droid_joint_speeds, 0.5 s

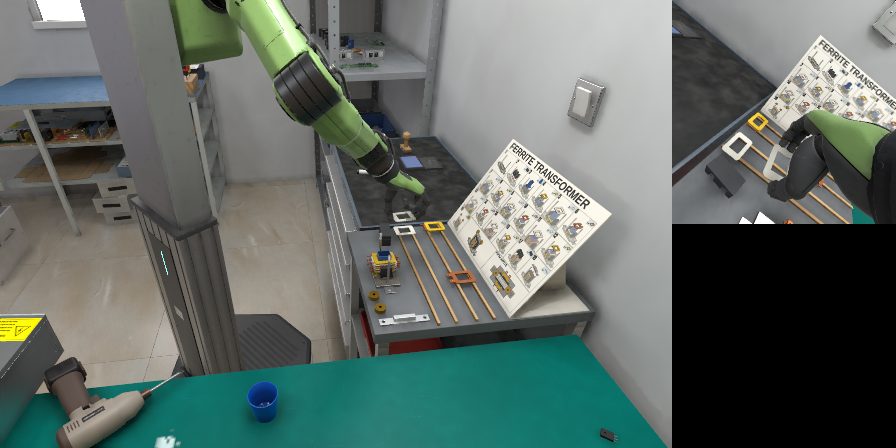R joints -46 60 107 -40 84, 282 -459 962, 0 -1 -100, 85 -53 0, 52, tips 15 13 124, 24 80 126, 6 80 125, -10 38 62. Torso joints 934. Base. Camera -485 -974 1519, 60 59 -54, 70 -71 -1

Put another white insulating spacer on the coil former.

[0.01, 0.00, 0.00, -0.01, -0.01, 0.61, 0.000, 0.000, 0.000, 0.000, 0.000, 0.000, 0.000, 0.000, 0.000, 0.000, 0.000, 0.000, 0.000, 0.000, 0.000, -0.412]
